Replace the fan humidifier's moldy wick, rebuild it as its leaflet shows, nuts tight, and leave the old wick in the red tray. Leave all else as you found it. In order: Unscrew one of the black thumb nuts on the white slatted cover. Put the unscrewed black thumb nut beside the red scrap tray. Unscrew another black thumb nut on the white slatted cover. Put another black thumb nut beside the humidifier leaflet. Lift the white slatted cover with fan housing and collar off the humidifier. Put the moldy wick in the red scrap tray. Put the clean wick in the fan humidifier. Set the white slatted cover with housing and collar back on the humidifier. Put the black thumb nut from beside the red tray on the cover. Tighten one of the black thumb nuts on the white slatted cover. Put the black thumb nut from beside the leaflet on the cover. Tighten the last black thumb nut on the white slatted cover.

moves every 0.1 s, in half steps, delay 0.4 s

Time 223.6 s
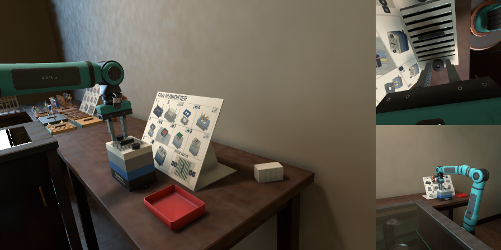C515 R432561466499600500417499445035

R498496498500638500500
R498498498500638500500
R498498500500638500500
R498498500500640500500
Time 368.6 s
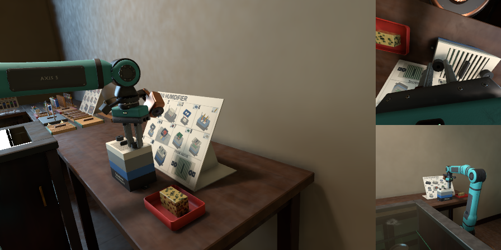C515 R452560440500600500409500542026

R498502500500640500500
R498502500500640500500
R498502500500640500500
R498502500500642500500
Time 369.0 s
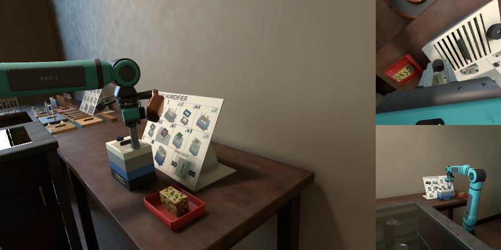C515 R452561440500600500479500598026

R498502500500642500500
R498502500500642500500
R498502500500642500500
R498502500500642500500
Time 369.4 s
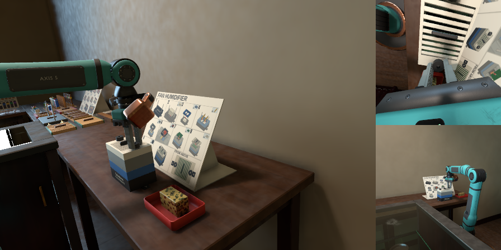C515 R452561440500600500548500588026

R498502500500640500500
R498502500502634500500
R498502500502596500500
hold
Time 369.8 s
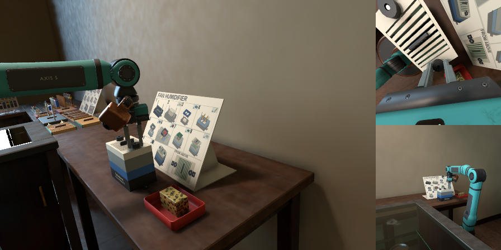C515 R452561440501600500599499515026

hold
hold
R498500500500502500500
hold
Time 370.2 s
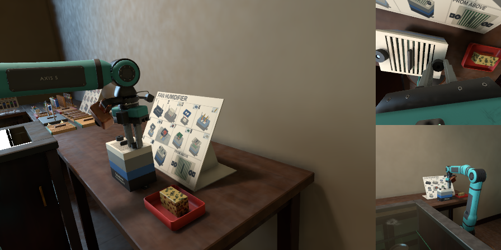C515 R452561440500600500588500452026

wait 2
R498500500500456500510
R498500500500410500509
R498500500500374500500
R498498500500362500500
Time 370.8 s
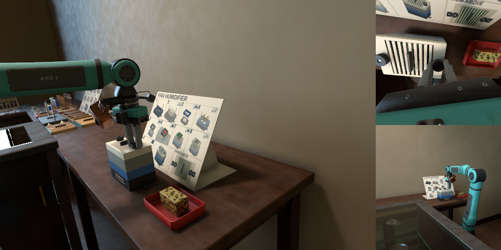C515 R452561440500600500584500445026

R498498500500360500500
R498498500500360500500
R498498500500360500500
R498498498500360500500
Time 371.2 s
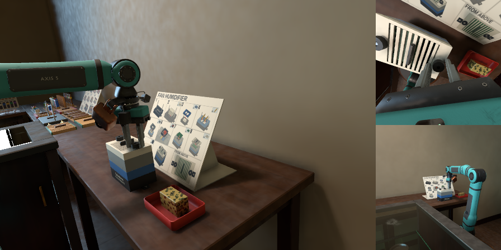C515 R452561440500600500598500482035

R498498498500360500500
R498498498500362500500
R498498500502362500500
R498498500502360500500
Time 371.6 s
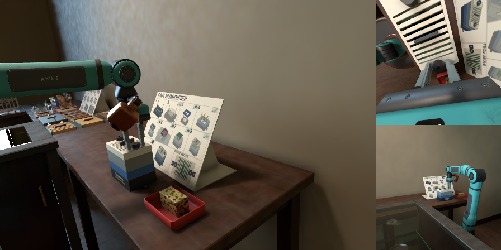C515 R452561440500600500580500559035

R498498500502360498500
R498498498500360498500
R498496498500360498500
R498498498500360500500
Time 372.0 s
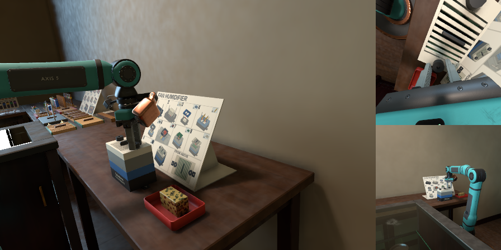C515 R452561440500600500512501599035

R498498500500362500500
R498498500500362500500
R498498500502360500500
R498498500502360500500
